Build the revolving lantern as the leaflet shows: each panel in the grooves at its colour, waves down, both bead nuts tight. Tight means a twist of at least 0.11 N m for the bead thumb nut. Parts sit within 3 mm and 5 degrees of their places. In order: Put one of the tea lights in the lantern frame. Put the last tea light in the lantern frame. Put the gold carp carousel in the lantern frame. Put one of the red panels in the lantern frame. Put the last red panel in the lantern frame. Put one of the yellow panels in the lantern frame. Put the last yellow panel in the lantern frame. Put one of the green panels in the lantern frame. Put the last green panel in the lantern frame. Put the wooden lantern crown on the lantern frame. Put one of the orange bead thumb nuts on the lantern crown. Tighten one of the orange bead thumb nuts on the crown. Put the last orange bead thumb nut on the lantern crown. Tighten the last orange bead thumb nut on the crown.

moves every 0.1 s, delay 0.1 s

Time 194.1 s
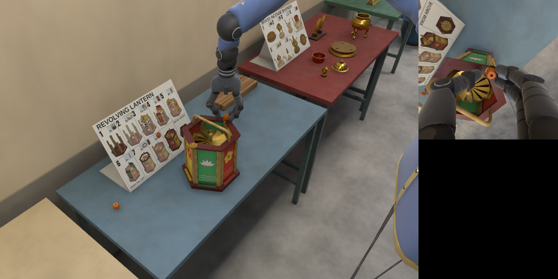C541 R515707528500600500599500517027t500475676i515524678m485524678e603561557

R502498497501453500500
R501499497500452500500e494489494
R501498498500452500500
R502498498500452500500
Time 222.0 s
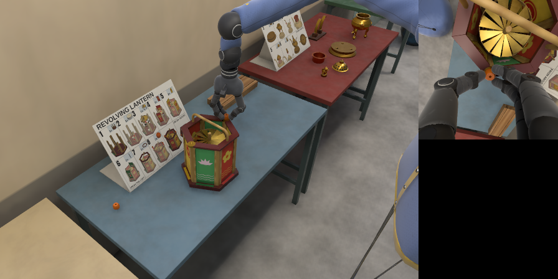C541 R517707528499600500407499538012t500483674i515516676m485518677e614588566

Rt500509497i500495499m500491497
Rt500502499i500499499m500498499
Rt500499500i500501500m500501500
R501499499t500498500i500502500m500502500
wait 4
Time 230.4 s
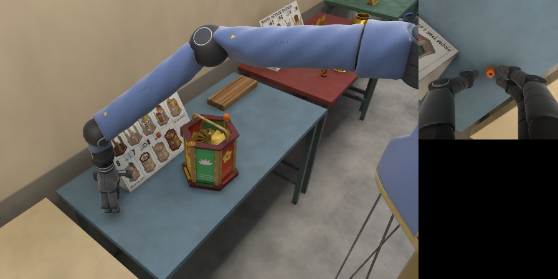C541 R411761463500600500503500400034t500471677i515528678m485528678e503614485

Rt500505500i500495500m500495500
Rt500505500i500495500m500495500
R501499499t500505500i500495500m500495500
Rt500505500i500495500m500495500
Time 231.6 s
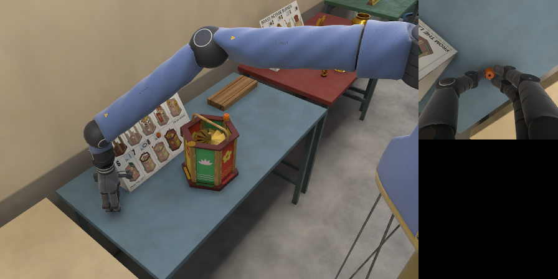C541 R411761463500600500503500400014t500481677i515519678m485517678e503615485

R502479500
R503466500500499500500
R504455501500496500500e501473510
R509450502500489499500m500497499e505471515
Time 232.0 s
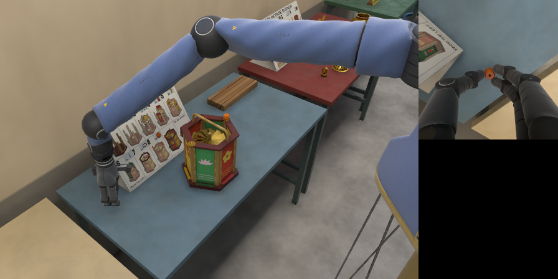C541 R412748463499600501506501400014t500481676i515519678m485517678e505605491

R515449504500483499500t500505498i500495498e510472521
R520454506500477499500m500496499e511473523
R522459508500472499500e512472521
R525470507500470499500e514485522
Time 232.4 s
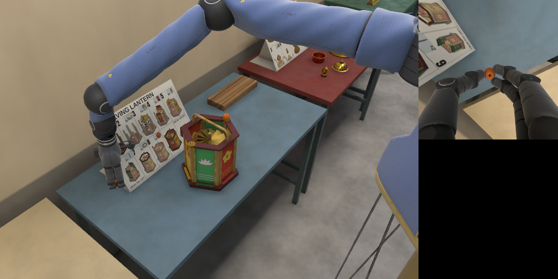C541 R420728466499600500539501408014t500481676i515518678m485517678e511590504

R524473508500470499500e515488522
R524478508500470499500
R525482508500470499500
R525482508500470499500e514494518
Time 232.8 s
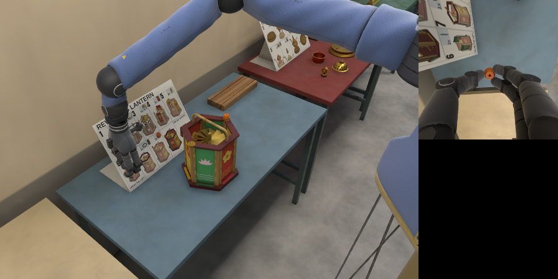C541 R430719470498600500576501435014t500481676i515518678m485517678e519583515

R525485508501470499500e514500518
R524487508500470499500e513494515
R524487508500470499500e513492514
R525487508500470499500e517501519
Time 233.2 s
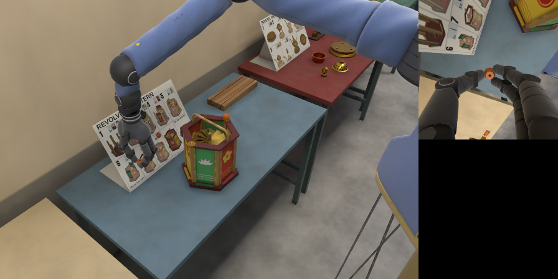C541 R441713474499600500597501477014t500481676i515518678m485517678e527579524

R525486508500470499500e517501518
R525487509500470499500
R524487508500470500500
R524487507500470500500
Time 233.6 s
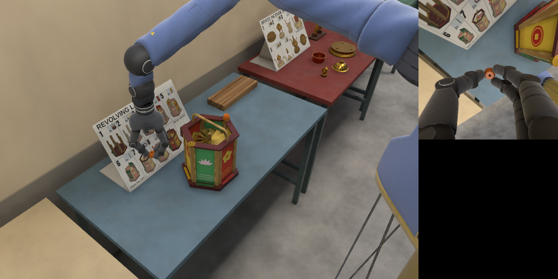C541 R451708478499600500597501523014t500481676i515518678m485517678e536577532

R524487507501471499500
R524487508501471499500
R524487507500470499500e520502517
R525487508500470499500e521506518
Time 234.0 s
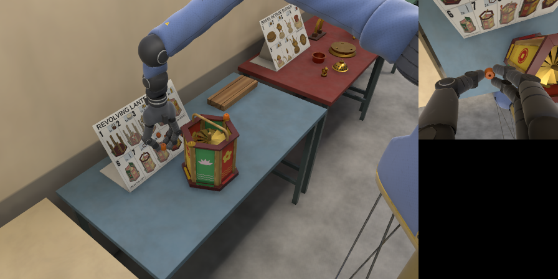C541 R462703482499600501577500564014t500481676i515518678m485517678e545575540

R524487508500470500500e521501516
R524487508500470500500
R525487507500470499500
R525486507500470499500
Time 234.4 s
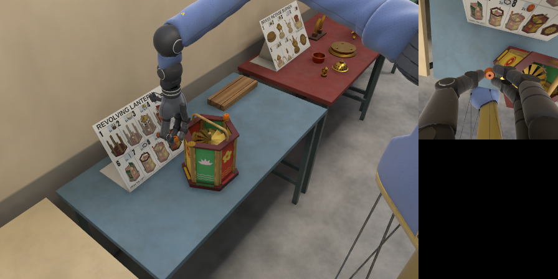C541 R472698486499600500539500592014t500481676i515518678m485517678e555575547

R524487508500470499500
R524488508500471499500e519500511
R523491507501472499500e519498511
R519497505501477500500
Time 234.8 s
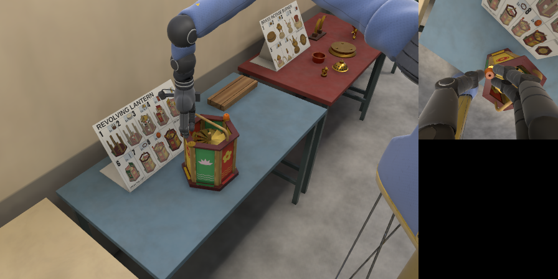C541 R483693490499600500495500600014t500481676i515518678m485517678e565575552

R513504503500484500500
R507507502500491499500
R504507501
R502504499
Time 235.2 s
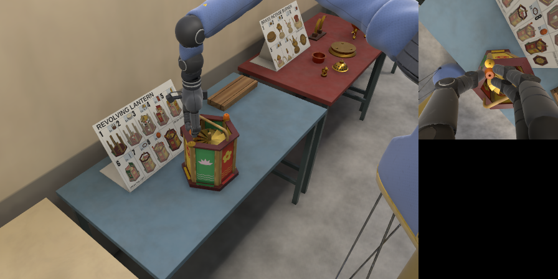C541 R486696491500600500479500598014t500481676i515518678m485517678e567576554

R502502499500500500500
hold
hold
R501498499
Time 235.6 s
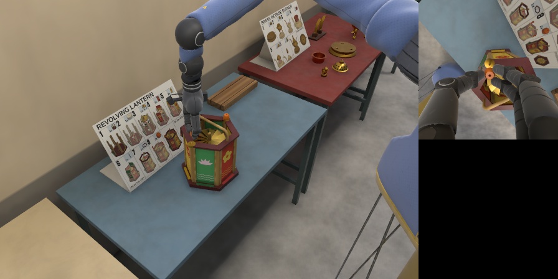C541 R486697491500600500479500598014t500481676i515518678m485517678e567577554

hold
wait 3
R501499499
R499501498
R498503498
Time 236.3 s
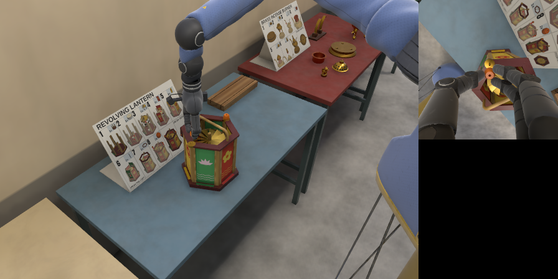C541 R486698491500600500479500598014t500481676i515518678m485517678e567577554

R499504498
R499504498
R499503499
R499503499
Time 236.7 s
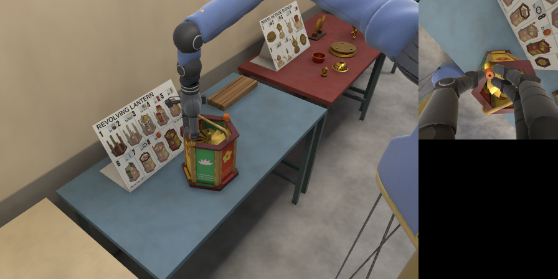C541 R485700491500600500479500598014t500481676i515518678m485517678e565577553

R499503498501500501500
R499503498
R500503499
R501503499
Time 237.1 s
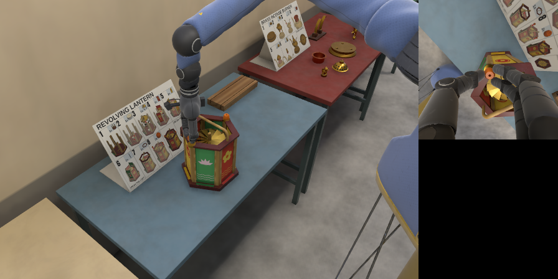C541 R484702491499600501479499598014t500481676i515518678m485517678e564578552

R502503499
R502503499
R502503499
R501503499
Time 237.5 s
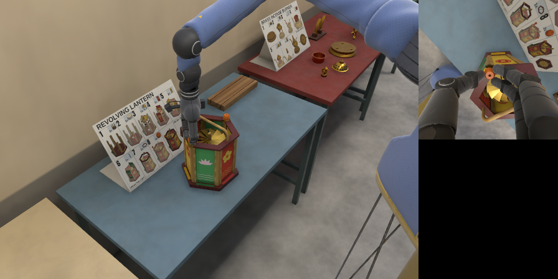C541 R484704491499600501479499598014t500481676i515518678m485517678e563578552

R501503499
R501503499
R501503499e500509501
R501498499e500501500
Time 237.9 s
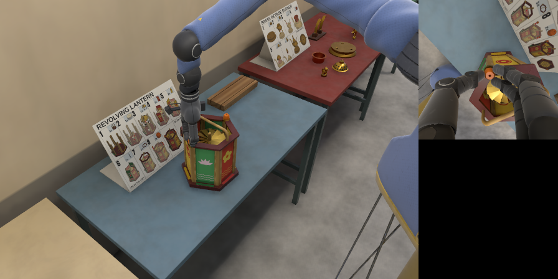C541 R484706491499600501479499598013t500482676i515518678m485517678e563580552

Re499498499
hold
hold
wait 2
R500498499500511500500
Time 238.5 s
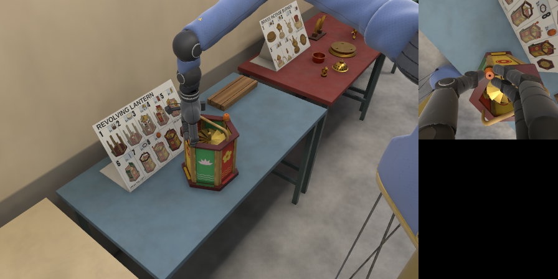C541 R484706491499600501479499598014t500481676i515518678m485517678e563579552

R500498499500524500500t500507498i500494499m500496499
R500498498500535500500m500495498
R499498498500543501500e498503499
R499498499500546501500i500493498
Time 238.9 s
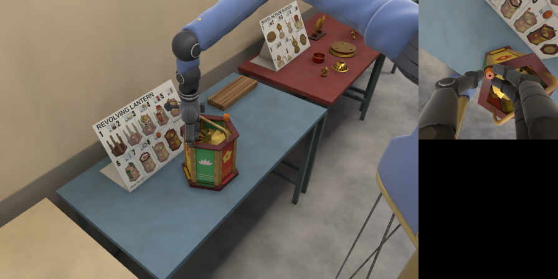C541 R484706490500600501520499598013t500482676i515518678m485517678e563580552

R499498499500547501500
R500499499500547500500e501504501
R499498499500547500500
R499498499500546501500
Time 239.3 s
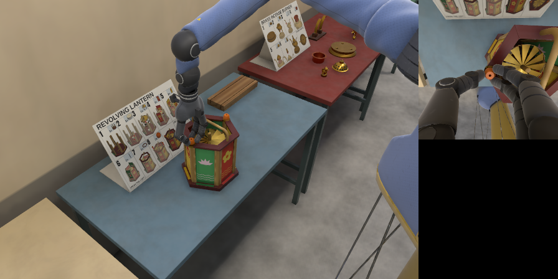C541 R483706491500600501580500560013t500482676i515518678m485517678e563582552

R500499499500546501500e501502501
R500498500500547500500
R500498500500547500500
R500499499500546501500
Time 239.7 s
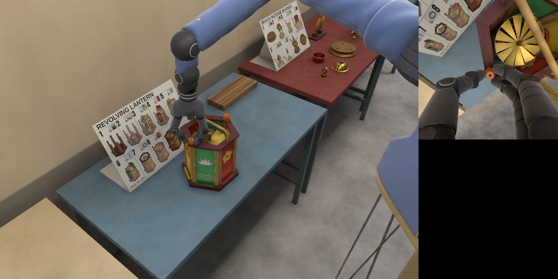C541 R483706491500600501600500492013t500482676i515519678m485517678e563583553

R501499500500546501500e501503501
R501498500500546501500
R501499500500547501500
R501499500500547500500e501505501
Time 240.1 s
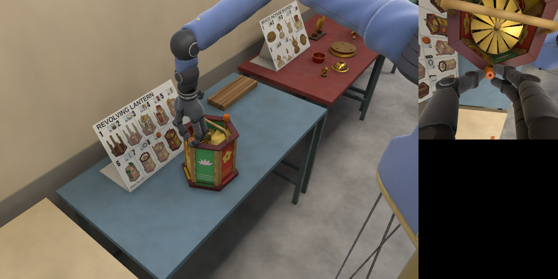C541 R483706492499600501570501429013t500482676i515518678m485516677e564585553

R501498500499547500500
R501498499500546501500
R502499500500546501500e501503500
R502499500500547501500
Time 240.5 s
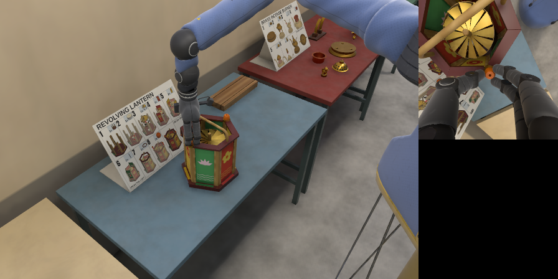C541 R483706492500600501505501400013t500482677i515518678m485516677e564586554

R502498499500547501500
R502499499500546500500e501503501
R502499499500546500500
R502498499500547501500t500507497m500497499
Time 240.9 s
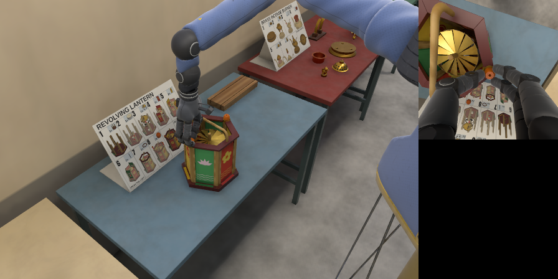C541 R483706492500600501438501421013t500482677i515518678m485516677e565587554

R503499499500547501500e502503501
R503499499500546500500
R502499498500546500500
R502499498500547500500
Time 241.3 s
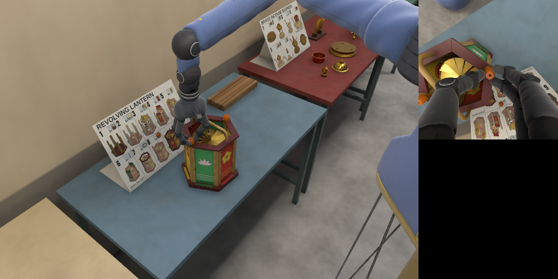C541 R484706492500600501402500482013t500482676i515518678m485516677e565589554

R502499498500544501500e501501501
R502499499500537501500
R502499499500527500500
R502499499500513500500
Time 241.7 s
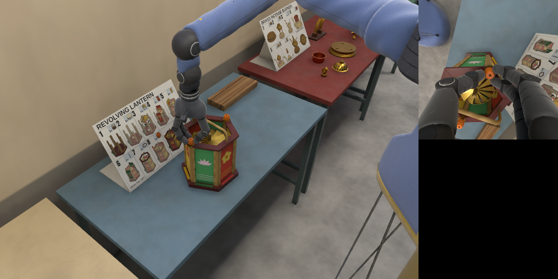C541 R484706491499600501409499542013t500482676i515518678m485516677e566589554

hold
hold
Rt500505498i500494498m500497499
Rt500502499i500498499m500499499
Rt500499500i500501500m500501500
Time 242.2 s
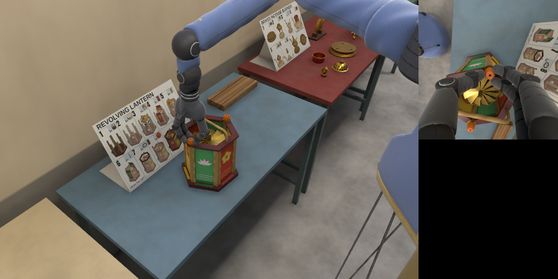C541 R484706491499600501412499548015t500481676i515520678m485517677e566589555

Rt500498500i500502500m500502500
Rt500497500i500503500m500503500
R502498499
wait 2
Rt500497500i500502500m500503500
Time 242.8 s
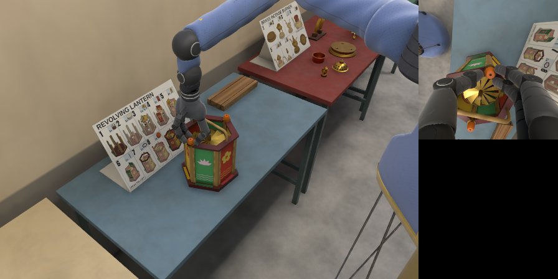C541 R484706491499600501412499548020t500478676i515523679m485520677e566589555

Ri500502499m500504500
R500498498500499500500t500497500
R500498498500490500500m500502501
R501498499500478500500
R502499500500467500500
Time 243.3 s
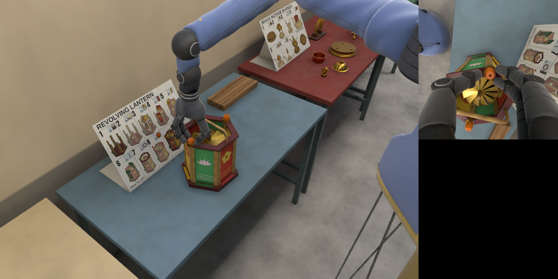C541 R484706491499600501407499538026t500475676i515525678m485524678e566589555

R501499501500459500500e500497500
R501498501501456500500i500499500
R501498500501455500500
R501499500500454499500
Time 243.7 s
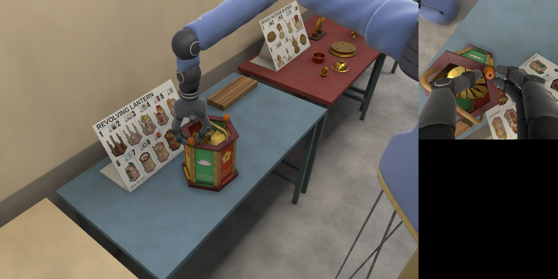C541 R484706492499600501403500476027t500475676i515524678m485524678e566588554

R500498500500454499500e499498499
R500498500500455500500
R500497500500455500500
R500497499500455500500e497496498
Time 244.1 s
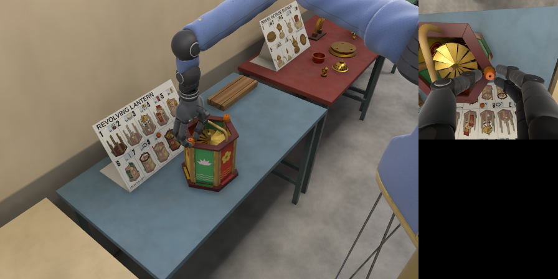C541 R484706492500600500442500419026t500475676i515524678m485524678e566588554

R500499499501455500500
R499499499501455500500
R500499499500454500500
R500498499500453500500e499498499
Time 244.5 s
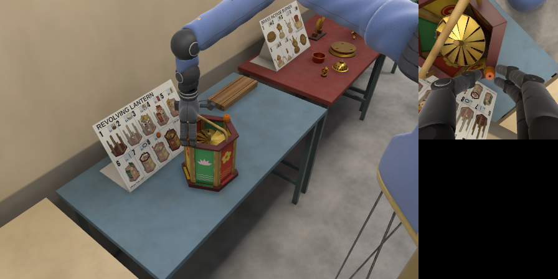C541 R483706492500600501508501400026t500475676i515524678m485524678e565587554

R500498498500453500500
R500498497500453500500e497496498
R500498498501453500500
R500498498501453500500
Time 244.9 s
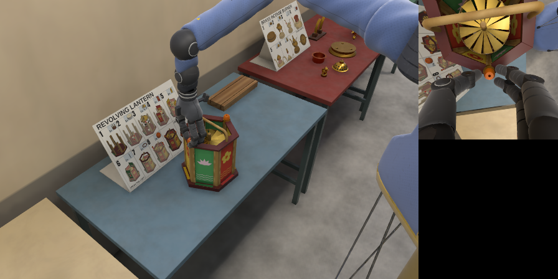C541 R482706492500600501573501431026t500475676i515524678m485524678e564584553

R501499498500453500500e499497499
R501498498500453500500
R502498498500452500500
R502499497500452500500
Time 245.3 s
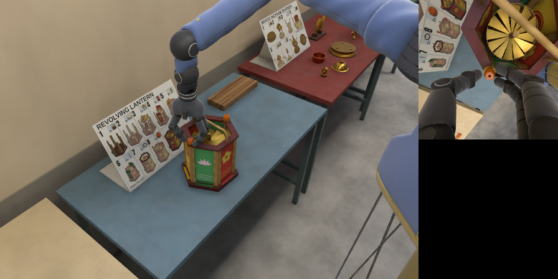C541 R482706491499600501600501498026t500475676i515524678m485524678e563583553

R502499497501453500500e497496498
R502498497501453500500
R502498498500453499500
R503498498500452499500e501498501
